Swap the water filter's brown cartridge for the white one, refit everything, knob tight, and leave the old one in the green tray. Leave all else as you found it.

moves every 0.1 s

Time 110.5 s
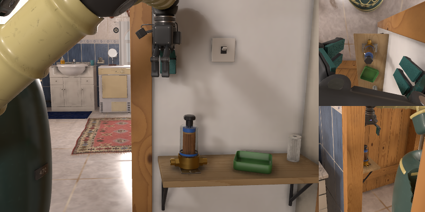C510 R506519489500600501520499598112e482473372

R500500500500500500460
R504501500500511500460
R511503499500528500460
R516505499500540500461
R517507498500544500500
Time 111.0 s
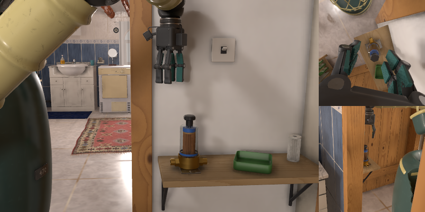C510 R511521489500600500561500580059e479469373

R517508498500545500500
R516509498500546500500
R515511499500545499500
R515513499500545499500e485482512
R513514499500545500500e485482514
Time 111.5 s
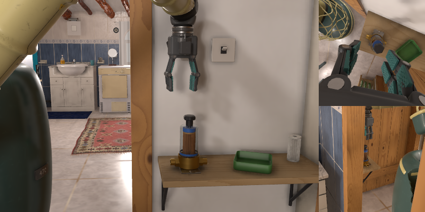C510 R520528488500600500600500505060e472461378

R511514499500545500500
R509516499500545499500
R508517499499546499500
R506518500499545499500
R505518500500545499500e483483521
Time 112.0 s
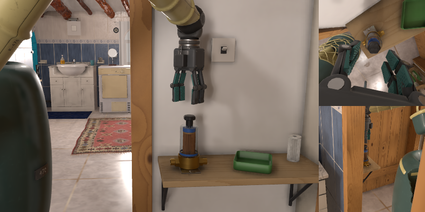C510 R524537487500600500569500427060e465452387

R503518499500545500500e482483523
R502518500500545500500e483484525
R502519501500545499500e487489521
R502518500500544499500e496497512
R501518499500542499500e507506500
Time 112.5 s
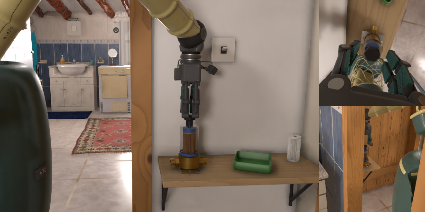C510 R525546487500600500499500400060e458446397

R500517499500541499500e517513489
R500513500500531500500e517513488
R500506500500514500500e508507494
Re502502499
R499499501500500500500
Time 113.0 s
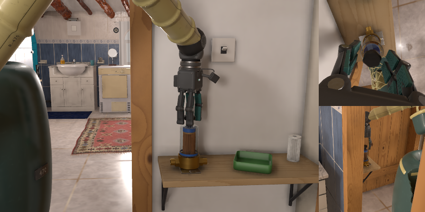C510 R525551487500600500457500410060e464451394

hold
R500500500500500500482
R498500499
R498500499500500500460
R499499500500500500460
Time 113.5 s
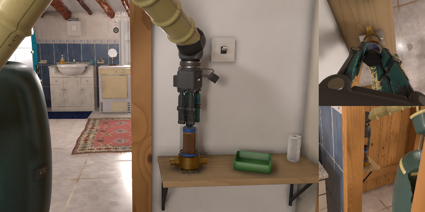C510 R525552487500600500456500410032e463450394

R500499499500500500467
hold
R500499499500487500500
R500499499500465500500
R500499499500450500500
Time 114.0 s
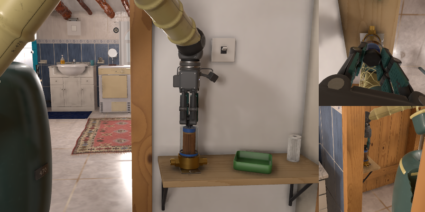C510 R525552487500600500490500401032e467454390

R500499499500446501500
R500499500500445501500
R500499500500445501500e522527482
R500499500500444501500
R499499501500445501500
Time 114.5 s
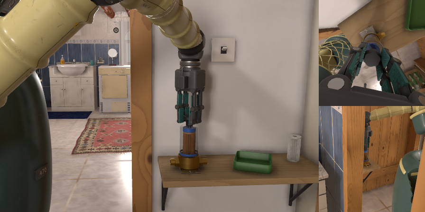C510 R525552487500600499574499433032e480468379

R499499501501445501500
R499499501501445501500
R499499501501444501500
R499498501500444501500
R498498501500445501500
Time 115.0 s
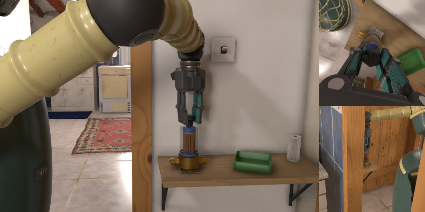C510 R525552487501600500591499541032e490484373

R498498501500447502500
R498498501500448502500
R498498501500448502500
R497498501500447502500
R497498500499447501500
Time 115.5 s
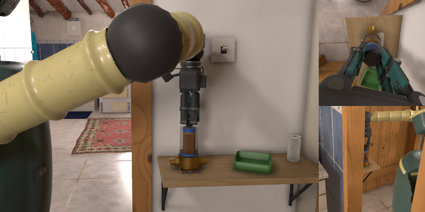C510 R526552487501600500516500599032e497498370

R497498500499447501500
R497498500499447501500
R497498500499452501500
R497498499499471501500
hold
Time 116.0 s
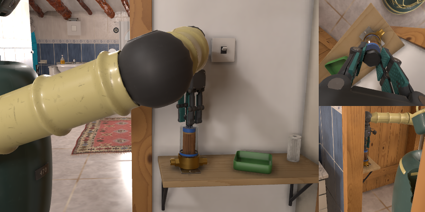C510 R525552487501600501445500583032e500507370

hold
R499499500500500500500
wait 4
R500500500500500500500
hold
hold
hold
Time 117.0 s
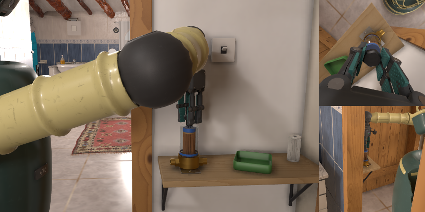C510 R525552487501600501443500582032e501507370

R499499499500501500514
R498498499499502501500
R498498499499503501500
R498500501500507500500
R499501501500524500500
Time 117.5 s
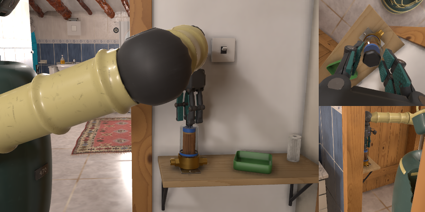C510 R525551487500600500452500588046e500506370

R500500500500542500500
R500500500500551500500
R499499500500552500500
R500500500500552500500
R500500500500552500500
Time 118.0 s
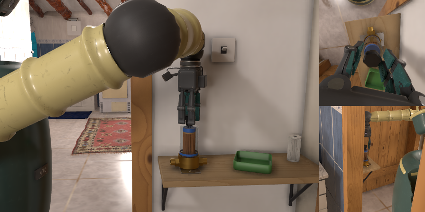C510 R525551487500600500544500590046e496496371

R500500500500553499500
R500499500500554499500
R499499500500554500500
R499500500500554500500
R500500501500555499500
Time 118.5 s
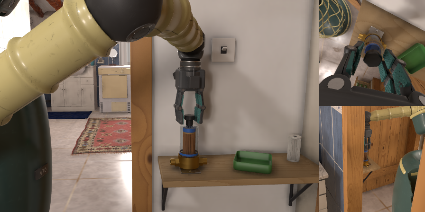C510 R525551487500600499600500509046e489482374

R500499501500555499500
R500499500500554500500
R500500500500554500500
R500500500500555499500
R499500500500555499500
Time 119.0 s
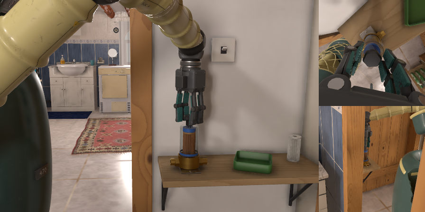C510 R525551487500600500558500418046e479468380

R499500500500554499500
R500500500500554500500
R500499500500554500500
R500499500500554499460e474473525
R500499500500538499460
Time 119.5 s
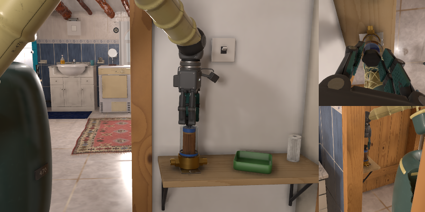C510 R525551487500600500463500407035e467454390

R500500500500516500460
R500500499500501500490
R500500499500496500490
R500500499500480500490
R500500499500459500500
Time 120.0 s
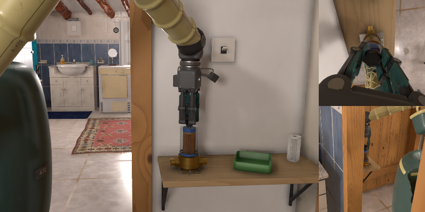C510 R525551487500600500477500403032e467453390

R500500499500448500500
R500500500500445501500e524527479
R500500500500445501500
R500500501500445501500
R500500501500445501500
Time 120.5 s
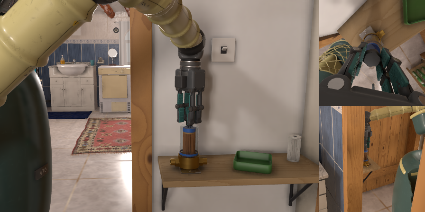C510 R525551487500600500563500423032e479468379

R500499501500444501500
R500499501501445501500
R500499502501445501500
R500499502501445501500
R499499502501445501500
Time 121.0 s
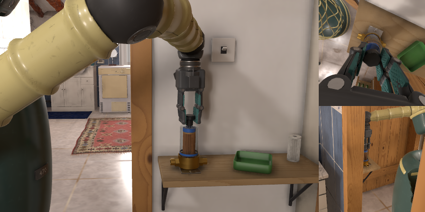C510 R525551487501600499597499526032e489483373

R499499502500445501500
R499499502500445502500
R499499502500445502500
R499499502500446502500
R499499502500448501500
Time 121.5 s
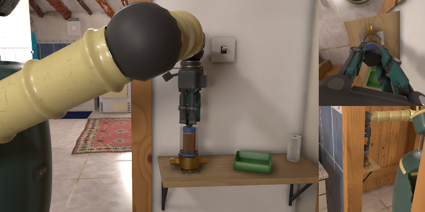C510 R526551487501600500529500596032e496497371

R499499502500448501500
R499499502500447501500
R499499501500447501500
R499499501499457501500
R499499501499478500500
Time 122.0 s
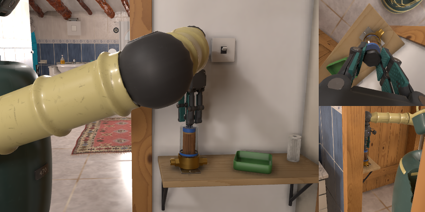C510 R526551487500600500445500584032e501508371

R499499501500494500500
hold
hold
R499499501500500500515
R499499501500501500514
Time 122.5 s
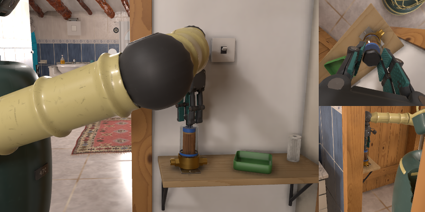C510 R525551488500600500444500583046e501508371

R499499500500502500500
R500500500500507500500
R500500500500524500500
R500500500500542500500
R499499500500550500500
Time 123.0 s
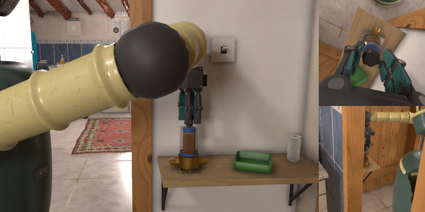C510 R525551488500600500486500599046e499504371

R499500500500553500500
R500500500500553500500
R500499500500552500500
R500499499500552500500
R500500499500554500500
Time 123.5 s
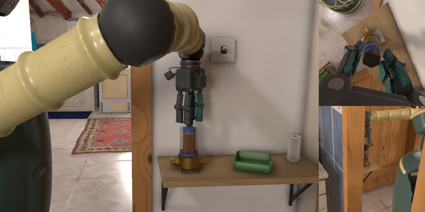C510 R525551487500600500575500566046e494492372

R500500500500554500500
R499499500500555499500
R499499500500555499500
R499499500500554500500
R500500500500555500500
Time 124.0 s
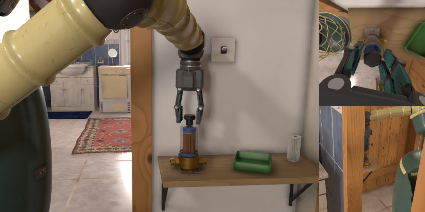C510 R525551487499600500595500468046e486478375

R500500500500555500500
R499499500500554499500
R500499500500554499500
R500500500500555500500
R499500500500555500500
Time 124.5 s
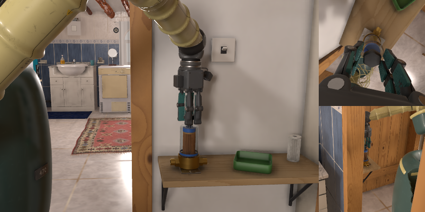C510 R525551487499600500521500402046e476463382

R499499500500554499500e474471522
R499499500500554499460
R500499500500538500460
R501500500500516500460
R500500498500502500490
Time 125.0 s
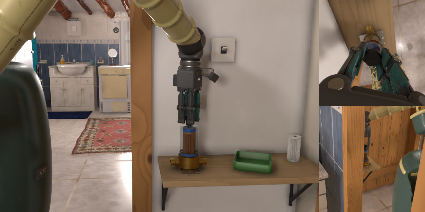C510 R525551487500600501456500410033e466452391

R500500499499496500490
R500500499500480500490
R500500499500459500500
R501500499500447500500
R501500499500445501500e524527479
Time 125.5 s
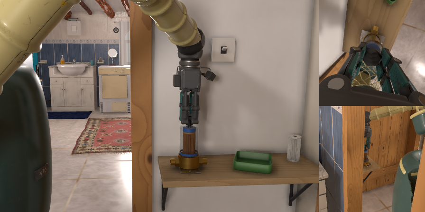C510 R525551487500600500517500401033e473460385

R501500500500444501500
R501500501500444501500
R501500501501444500500
R501500501501445501500
R501499502500445501500
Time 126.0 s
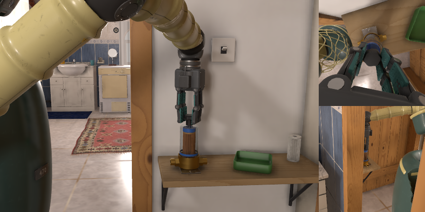C510 R525551487500600499593500464033e484475376

R501499502501444501500
R500499502501445501500
R500499502501444501500
R500499502500444501500
R500498502500445501500
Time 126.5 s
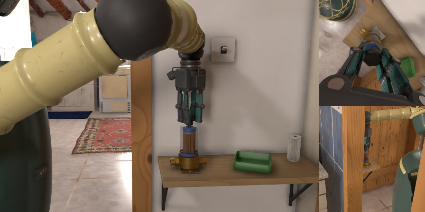C510 R526551487501600499578500563033e493489372

R499498502500445501500
R499497502500446501500
R499497502500447501500
R499496502500447501500
R499496502500447501500
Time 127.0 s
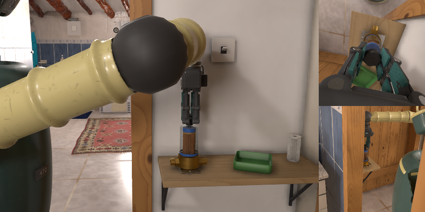C510 R526551487501600500490500599032e498502371

R499495501500447501500
R499495501500457501500
R499495501500478501500
hold
R499495500500499500500
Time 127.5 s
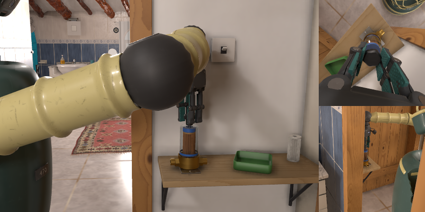C510 R526551487500600500444500583032e501508371

hold
R499499500
hold
hold
hold
R500500500
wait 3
R499497500500500500514
R499495500500501500513
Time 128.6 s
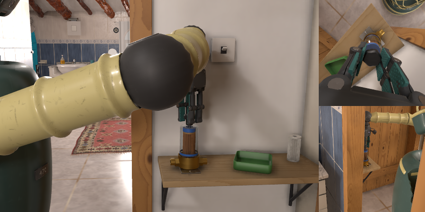C510 R526551487500600500444500583037e501508371

R500496500500502500500
R500499500500506500500
R500500500500524500500
R499500500500542500500
R499500500500551500500
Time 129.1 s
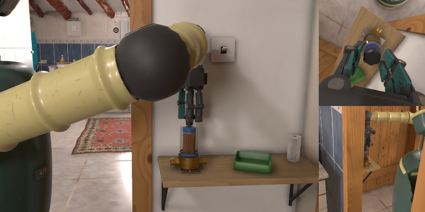C510 R525550487500600500476500597046e499504371

R500500500500552500500
R500500500500552500500
R499500500500552500500
R499500500500553500500
R500500500500554500500
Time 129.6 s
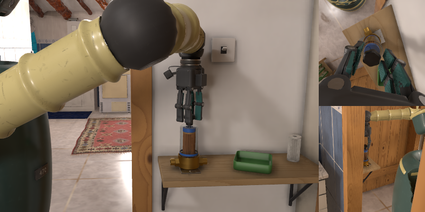C510 R525550487500600500569500573046e494492372

R500500500500554499500
R500500500500554499500
R499499500500555500500
R499500500500555500500
R499500500500555499500
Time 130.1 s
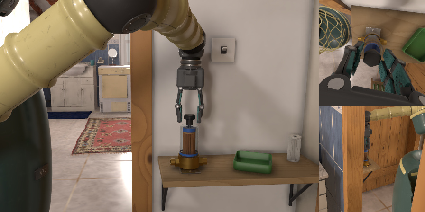C510 R525551487499600499598500478046e486478375

R499500500500555499500
R500500500500555499500
R500500500500555500500
R499500500501554500500
R499500500500554499500
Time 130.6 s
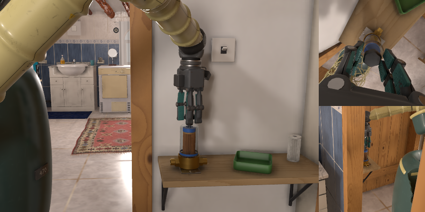C510 R525551487499600500540500408046e476463382

R500500500500554499500
R500500500500554500460
R499500500500539500460
R500499500500516500460
R499499499500501500500
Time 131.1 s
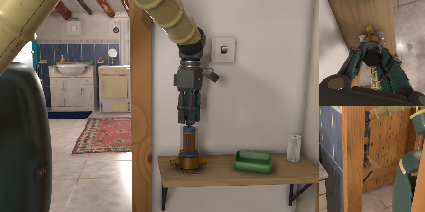C510 R525551487500600501457500410033e467453390

R499499499499496500500
R499499499499480500500
R499499499500459500500e517518483
R500499499500448500500
R500499500500444500500
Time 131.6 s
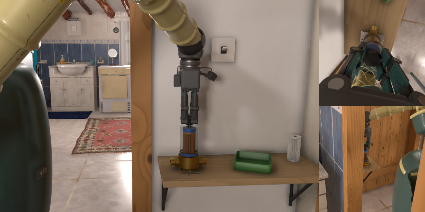C510 R525551487500600500506500400033e473460384

R500499500500444501500
R500499500500444501500
R500499501500445501500
R500499501500445501500
R500498501501445501500
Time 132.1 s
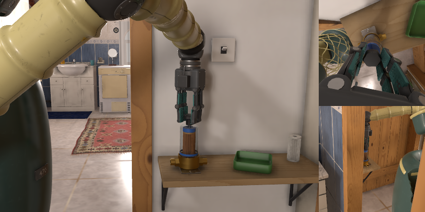C510 R525551487500600499589500455033e485476376

R500498501501445501500e516526491
R500498501501444501500
R500498502500445501500
R500498502500445501500
R500497502500445502500
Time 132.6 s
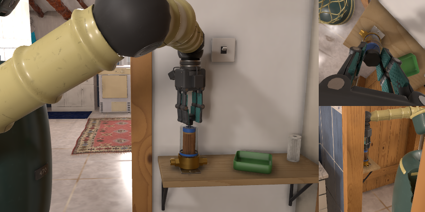C510 R525551487501600499584499554033e493489372

R500497502500446502500
R500496502500447502500
R499496502500448501500
R499495502500448501500
R499495501500448501500
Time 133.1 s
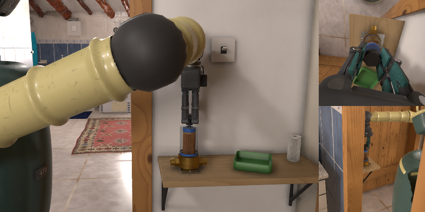C510 R526551487501600500499500600033e499502371

R499494501500447501500
R499494501500457501500
R500494501500478500500
hold
hold
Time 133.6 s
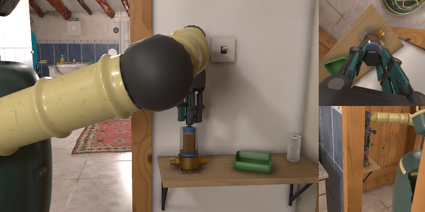C510 R526551487500600500443500582033e501509371

R499500500500500500500
hold
hold
hold
R500500500500500500500
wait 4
R500497500500501500514
R500494500500502500513
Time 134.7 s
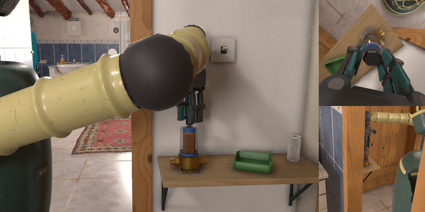C510 R526550487500600500444500583047e501509371

R499495501500503500500
R499498501500507500500
R500500500500524500500
R500500500500542500500
R499500500500550500500
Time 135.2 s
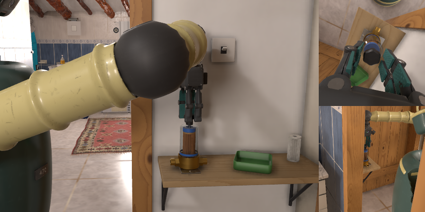C510 R525550487500600500486500599046e499504371

R499500500500552500500
R500500499500552500500
R500500500500552500500
R500500500500553500500
R499500500500554500500
